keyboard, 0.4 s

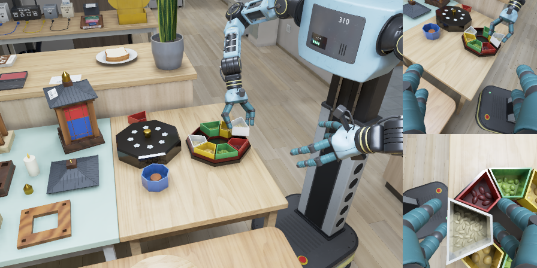R 145 709 1086, 14 85 -51, -97 1 -25, 69, tips 19 -43 131, 19 42 131, -19 36 132, -19 -36 132. L 284 515 696, -54 54 64, 69 -15 71, 112, tips 19 66 131, 19 -66 131, -19 -66 131, -19 66 131. Base. Camera 1611, 0 57 82, 100 0 0

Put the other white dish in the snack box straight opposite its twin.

R> f30 s1
